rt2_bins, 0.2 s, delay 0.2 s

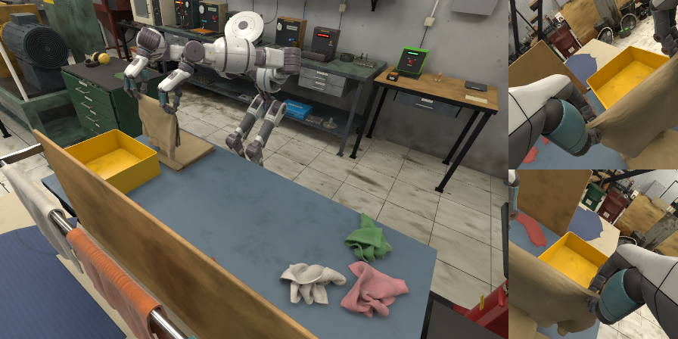R 936 -10 316, 2 1 -100, 100 5 2, 1, tips 23 51 151, 29 72 154, 6 71 154. L 929 214 314, 1 0 -100, -99 14 -1, 4, tips 23 -48 151, 29 -73 154, 6 -72 153. Base. Camera 1586 1126 825, -65 -45 -61, -60 80 5

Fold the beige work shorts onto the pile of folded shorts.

0 139 128 128 128 128 128 255 128 128 128 128 128 128 128 128 128 138 128 128 128 129 123 255 128 128 128 128 128 128 128 128 128 128 128 128
